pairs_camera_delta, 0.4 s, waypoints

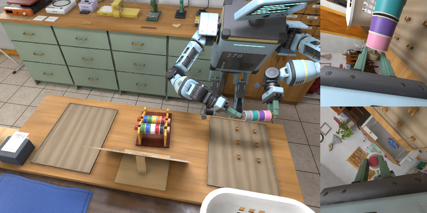R 365 42 990, 86 50 -7, 0 14 99, 25. L 536 39 990, -12 93 -33, -4 33 94, 31. Base. Camera 955, 0 -68 -73

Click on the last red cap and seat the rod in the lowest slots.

R: position x=+0 y=+0 z=+0 rotation rx=-0.1 ry=+0.2 rz=+0.3 grip=-25 | L: position x=+6 y=+0 z=+0 rotation rx=-0.1 ry=+0.1 rz=+0.1 grip=-2 | base forward=+0 left=+0 turn_left=+0.0
